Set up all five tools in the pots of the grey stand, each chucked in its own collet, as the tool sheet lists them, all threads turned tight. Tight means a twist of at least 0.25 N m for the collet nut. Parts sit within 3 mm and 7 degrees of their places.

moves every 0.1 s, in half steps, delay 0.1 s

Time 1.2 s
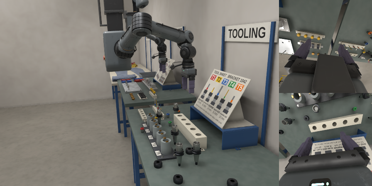C514 R566578563500600500484500599094e504485531 L548581767500600500516500401094e488478796

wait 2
R498502497
R495502489500498500500
R493504483499494498500e486502495
R491506477496492498500e484500495
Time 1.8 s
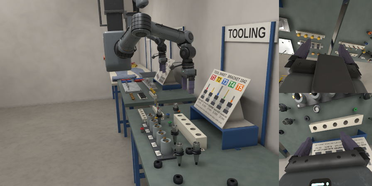C514 R566578562500600500483500598094e503485530 L548581767500600500516500401094e488478796

R489508471496492498500e481504491
R485512469499492498500e479508491
R481514467497488500500e475510489
R478518467497486500500e471514487
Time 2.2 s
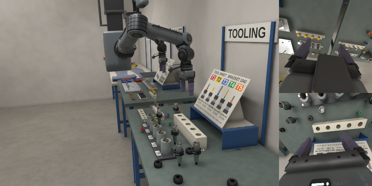C514 R562581554502600498474503597094e497487528 L548581767500600500516500401094e488478796

R476522468497484500500e471516487
R475524469497484500500e471518487
R473528473498482501500e469522485
R472532478500478500500e471526487
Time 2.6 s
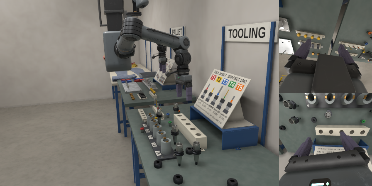C514 R556586547502600497462504592094e491491525 L548581767500600500516500401094e488478796

R471534484500478500500e475530489
R473536487501478502500e477528489
R475536493501476502500e484530492
R477536499501474502500e487532492
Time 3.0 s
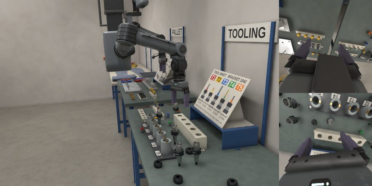C514 R550594545502600498446503584094e486497523 L548581767500600500516500401094e488478796

R478536504501474502500e487532492
R480534507501476502500e491530494
R484530509501476502500e494528495
R487528509501478502500e494526495
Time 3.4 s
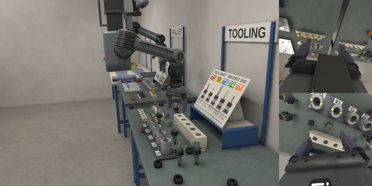C514 R546602546501600499431501572094e483504521 L548581767500600500516500401094e488478796

R490524510500480500500e495520496
R491520509500482500500e499516498
R493516508501486502500e502514499
R495514506501490502500e502512499
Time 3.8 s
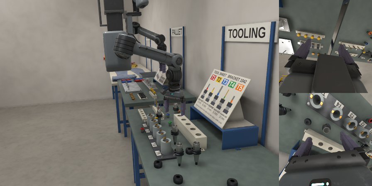C514 R544606548500600500422500563094e483507521 L548581767500600500516500401094e488478796

R496510505500492500500e503508500
R498504504e500504500
R500500503500498500500
R500500500
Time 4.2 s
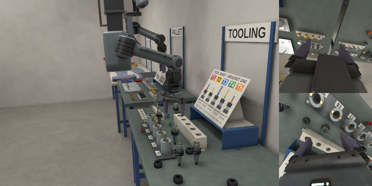C514 R544608549500600500419500559094e483509521 L548581767500600500516500401094e488478796

hold
hold
R499520498500500500460
R499540498500500500460
R500548500500500500460
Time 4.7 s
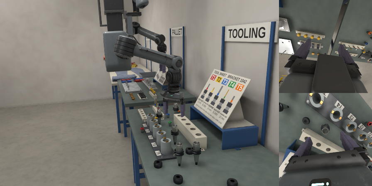C514 R544611549500600500419500559094e485510521 L548581767500600500516500401094e488478796

R500546500
R500534500500502500461
R500520500
R500510500
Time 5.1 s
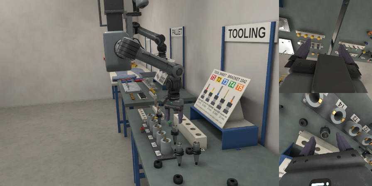C514 R544619549500600500419500559062e487512521 L548581767500600500516500401094e488478796

hold
hold
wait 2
R503516500
R503532500
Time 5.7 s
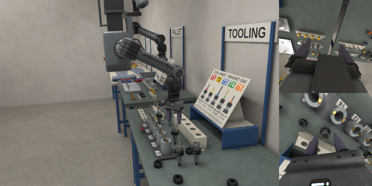C514 R544621549500600500419500559052e488513521 L548581767500600500516500401094e488478796

R503540500
R500542500
R500532500
R500518500
